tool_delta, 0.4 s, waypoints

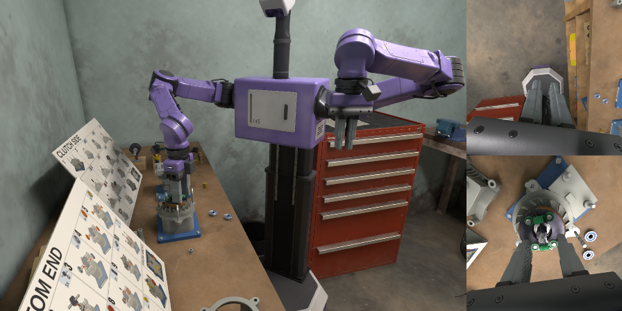R -163 411 784, -1 100 -1, 32 1 95, 40. L 263 216 668, 0 100 -1, -100 0 7, 13. Base. Camera 534, 0 34 94, 100 1 0

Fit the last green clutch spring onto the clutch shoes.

R501500495499500500515 L501501501500500500500 B500500500
